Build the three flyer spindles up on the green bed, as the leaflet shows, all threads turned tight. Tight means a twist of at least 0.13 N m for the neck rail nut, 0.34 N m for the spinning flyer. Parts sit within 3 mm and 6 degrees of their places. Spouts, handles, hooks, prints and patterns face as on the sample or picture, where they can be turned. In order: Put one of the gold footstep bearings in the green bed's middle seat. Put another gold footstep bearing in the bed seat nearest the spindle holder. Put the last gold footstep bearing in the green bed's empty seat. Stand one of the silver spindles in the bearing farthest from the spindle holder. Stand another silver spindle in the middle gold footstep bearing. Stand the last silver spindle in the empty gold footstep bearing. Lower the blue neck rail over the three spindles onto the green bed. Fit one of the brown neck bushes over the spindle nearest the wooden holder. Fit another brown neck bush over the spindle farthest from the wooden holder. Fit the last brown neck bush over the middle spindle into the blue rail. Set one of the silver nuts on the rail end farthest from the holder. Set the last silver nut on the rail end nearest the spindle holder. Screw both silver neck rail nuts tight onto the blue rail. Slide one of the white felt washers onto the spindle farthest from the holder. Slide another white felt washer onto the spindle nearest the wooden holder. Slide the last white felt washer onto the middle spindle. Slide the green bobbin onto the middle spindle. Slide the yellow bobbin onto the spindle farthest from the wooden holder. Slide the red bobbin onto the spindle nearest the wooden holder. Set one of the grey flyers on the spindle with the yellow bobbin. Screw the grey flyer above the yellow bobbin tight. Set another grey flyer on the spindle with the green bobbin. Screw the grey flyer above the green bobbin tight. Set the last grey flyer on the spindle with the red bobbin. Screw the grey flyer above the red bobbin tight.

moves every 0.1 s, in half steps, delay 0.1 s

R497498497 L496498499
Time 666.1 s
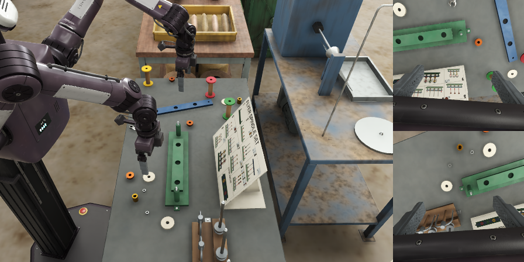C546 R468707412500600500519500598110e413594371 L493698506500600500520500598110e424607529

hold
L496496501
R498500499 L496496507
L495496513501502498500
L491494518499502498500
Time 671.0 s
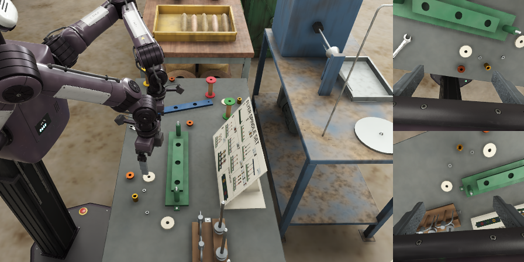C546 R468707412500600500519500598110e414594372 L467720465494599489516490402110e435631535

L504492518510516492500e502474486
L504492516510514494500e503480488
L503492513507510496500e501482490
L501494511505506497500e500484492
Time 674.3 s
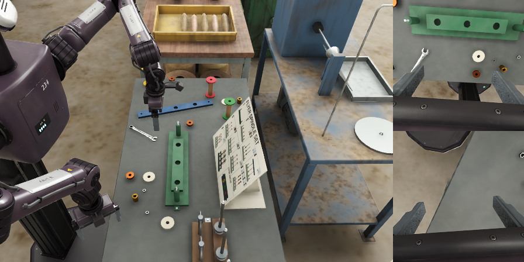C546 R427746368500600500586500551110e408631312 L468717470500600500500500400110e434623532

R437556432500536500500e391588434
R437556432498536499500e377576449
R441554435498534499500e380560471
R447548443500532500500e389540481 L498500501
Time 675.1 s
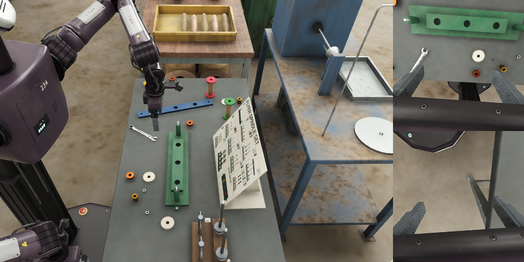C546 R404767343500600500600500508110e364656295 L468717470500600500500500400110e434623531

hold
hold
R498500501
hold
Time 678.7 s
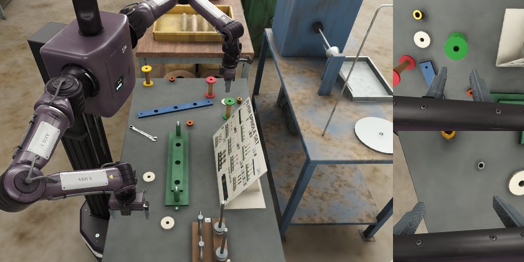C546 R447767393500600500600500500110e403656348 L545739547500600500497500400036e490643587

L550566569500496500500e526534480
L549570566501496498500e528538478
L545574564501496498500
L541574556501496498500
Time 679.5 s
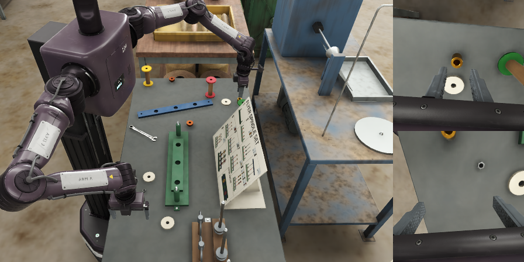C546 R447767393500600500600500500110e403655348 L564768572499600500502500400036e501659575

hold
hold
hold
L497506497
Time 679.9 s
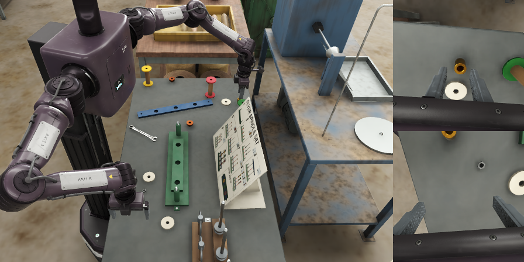C546 R447767393500600500600500500110e403655348 L564769573500600500502500400036e501659575

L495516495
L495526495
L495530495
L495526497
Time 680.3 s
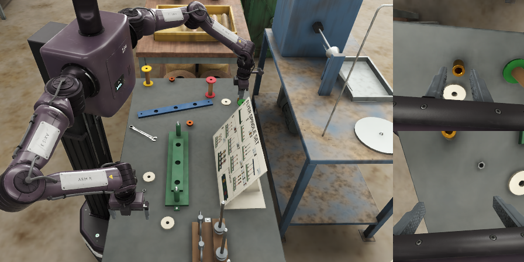C546 R447767393500600500600500500110e403655348 L564773572500600500502500400036e501661574

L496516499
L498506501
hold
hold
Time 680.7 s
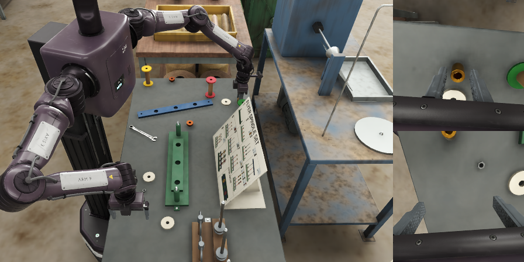C546 R447767393500600500600500500110e403655348 L564777572500600500502500400036e502664572

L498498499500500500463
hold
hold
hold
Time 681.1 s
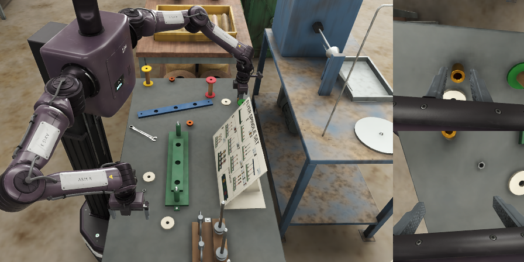C546 R447767393500600500600500500110e403655348 L564777572500600500502500400022e502664572

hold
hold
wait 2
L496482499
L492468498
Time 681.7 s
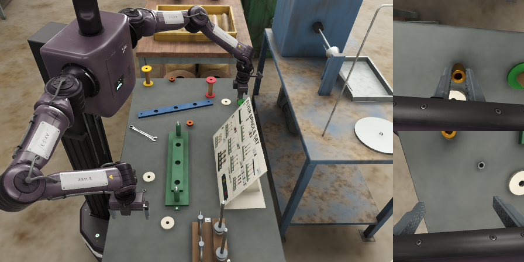C546 R447767393500600500600500500110e403655348 L564776572500600500502500400021e502663573

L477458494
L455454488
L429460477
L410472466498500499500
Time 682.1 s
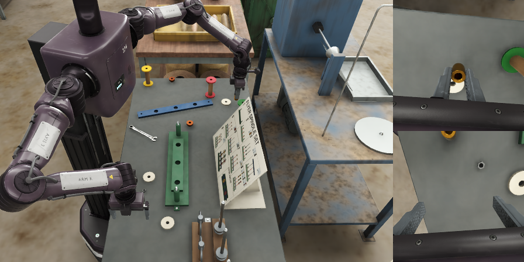C546 R447767393500600500600500500110e403655348 L555768569500600500502500400021e494656583

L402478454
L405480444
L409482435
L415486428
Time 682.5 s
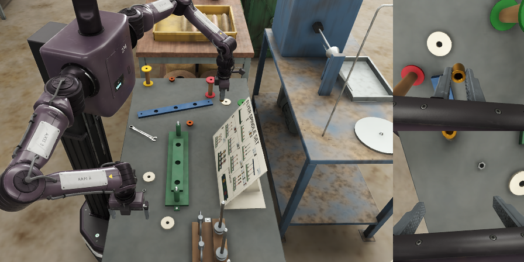C546 R447767393500600500600500500110e403655348 L534764558501600500502500400021e482654594

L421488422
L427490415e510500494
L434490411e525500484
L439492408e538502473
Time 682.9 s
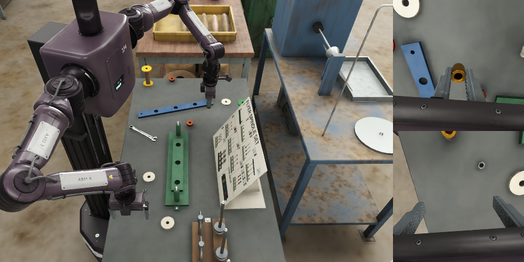C546 R447767393500600500600500500110e403656348 L518762540500600500502500400021e483654593

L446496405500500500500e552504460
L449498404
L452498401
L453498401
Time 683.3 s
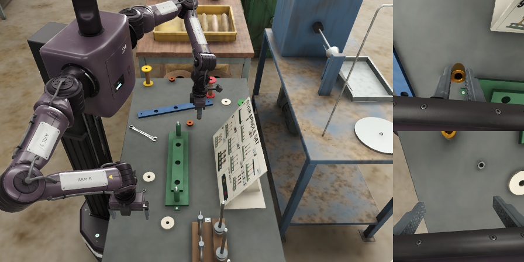C546 R447767393500600500600500500110e403656348 L508761522500600500502500400021e491655586

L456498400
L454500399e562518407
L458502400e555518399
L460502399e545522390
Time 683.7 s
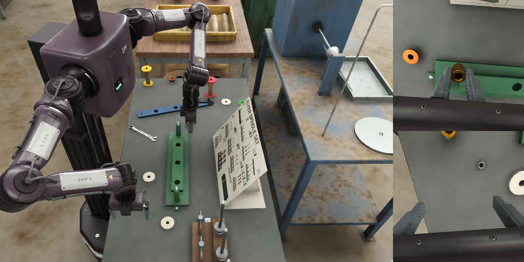C546 R447767393500600500600500500110e403656348 L497762496500600500502500400021e508661562

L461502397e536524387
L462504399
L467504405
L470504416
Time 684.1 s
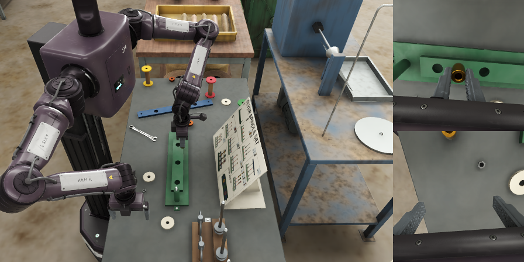C546 R447767392500600500600500500110e403656348 L489763474500600500503500400021e513666538

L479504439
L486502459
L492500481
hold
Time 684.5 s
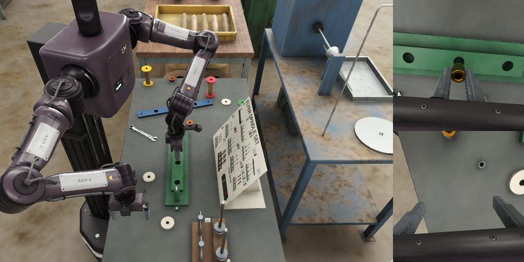C546 R447767392500600500600500500110e403656348 L486764464500600500502500400021e513669527

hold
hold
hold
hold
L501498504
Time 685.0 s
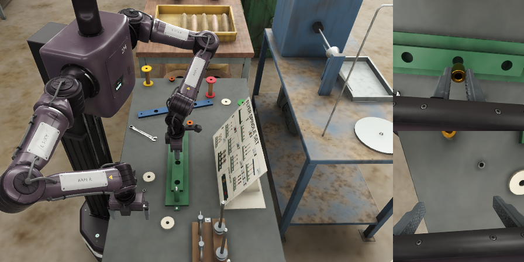C546 R447767393500600500600500500110e403656348 L486764464500600500502500400021e513669527

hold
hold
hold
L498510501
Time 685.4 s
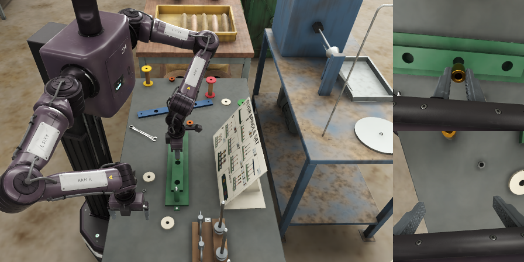C546 R447767393500600500600500500110e403656348 L486764464500600500502500400021e513669528

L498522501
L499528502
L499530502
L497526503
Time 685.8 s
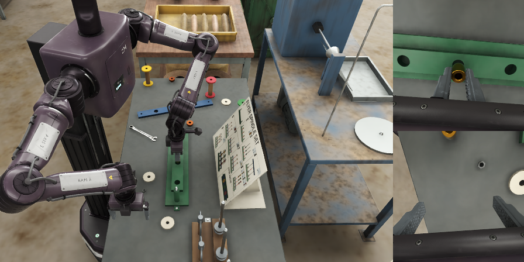C546 R447767393500600500600500500110e403656348 L486770464500600500502500400021e512672527

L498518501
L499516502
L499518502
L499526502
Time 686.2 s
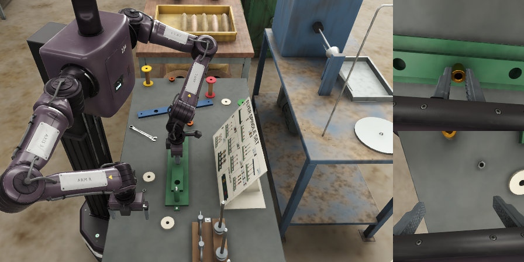C546 R447767393500600500600500500110e403655348 L486772464500600500502500400021e511673527

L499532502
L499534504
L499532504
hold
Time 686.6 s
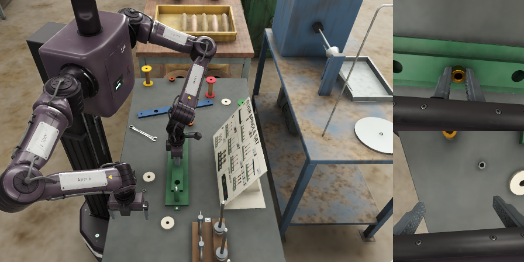C546 R447767393500600500600500500110e403656348 L486775464500600500502500400021e511675526

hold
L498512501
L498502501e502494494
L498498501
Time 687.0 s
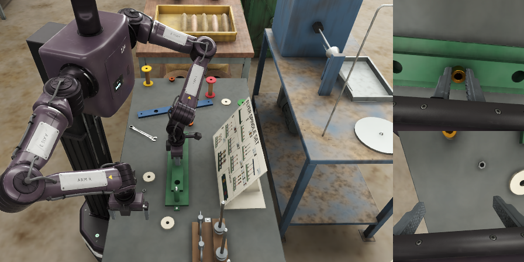C546 R447767393500600500600500500110e403656348 L486775464500600500502500400021e511674526

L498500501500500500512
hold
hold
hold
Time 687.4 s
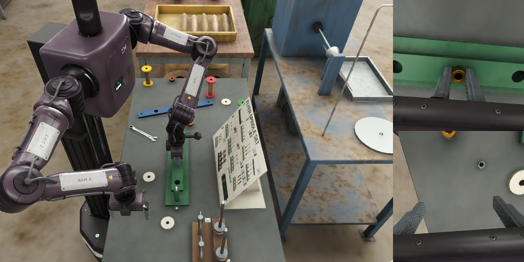C546 R447767393500600500600500500110e403656348 L486775464500600500503500400021e511674526

hold
hold
hold
hold
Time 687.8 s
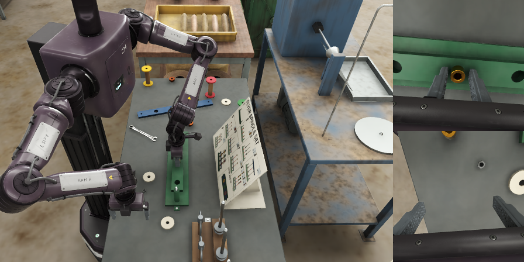C546 R447767392500600500600500500110e403656348 L486775464500600500502500400033e511674526

L499496504
L499486504
L501472504
L503460511
L508458525
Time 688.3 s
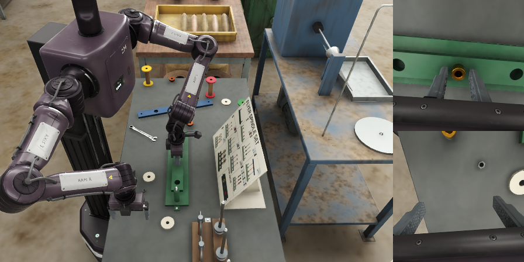C546 R447767393500600500600500500110e403656348 L486771464500600500502500400033e512671528

L517472552
L525490577
L532500593
L534502598
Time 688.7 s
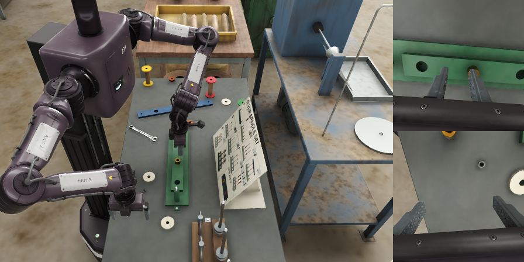C546 R447767393500600500600500500110e403656348 L491766477501600500503500400033e512666544

L534502598
L534500598e470474598
L534500600e463472594
L534502600e456474590
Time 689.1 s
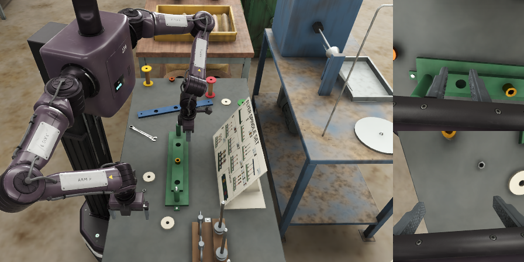C546 R447767393500600500600500500110e403656348 L499766498500600500502500400033e506661566

L534502598
L536500598
L534502600
L534502598
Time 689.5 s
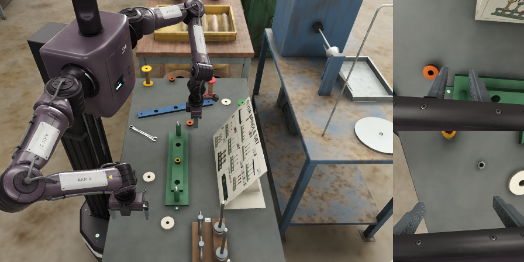C546 R447767393500600500600500500110e403656348 L508767520500600500502500400033e494657584

L532500591
L530500582
L522500559
L511500536
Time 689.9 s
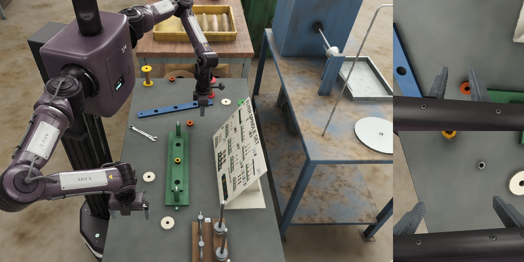C546 R447767393500600500600500500110e403656348 L515767539500600500503500400033e483655593

L504500516
L501498504
hold
hold
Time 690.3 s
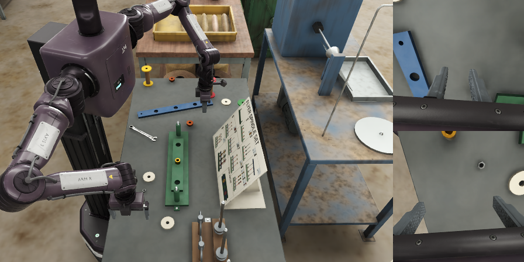C546 R447767393500600500600500500110e403656348 L516767542500600500502500400033e482655593

hold
hold
L496500499
L497500497
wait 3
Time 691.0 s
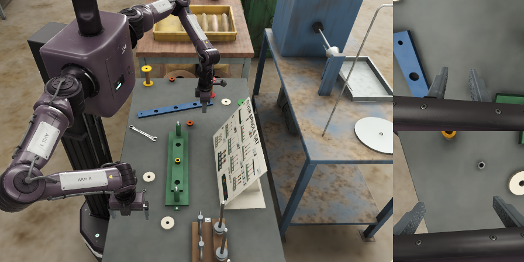C546 R447767393500600500600500500110e403656348 L516767542500600500502500400033e482655593

R498496501 L498494501e505492497
R498484501e504484499 L498482501e505480497
R500466500e504468499 L500466500e502468499
R500454500e500460500 L498454499e500460500
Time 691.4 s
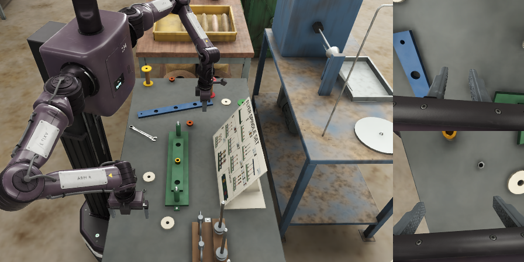C546 R447763393500600500600500500110e403652348 L516763542500600500502500400033e482651593

R498450499e498456499 L498450501e500456500
R496450499e500454500 L498450501e500454500
R498452499e504456499 L498452499e502454499
R498462501e504464499 L498462499e502462499
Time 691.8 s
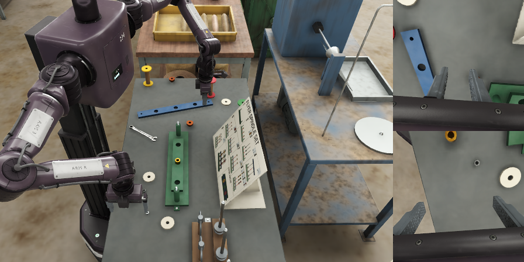C546 R447752393500600500600500500110e402642348 L516752542501600500502500400033e482641594

R500468500e506468500 L500468500e502468499
R498470499e506466500 L499468502e503466497
R498476499e513466499 L498476501e508466494
hold
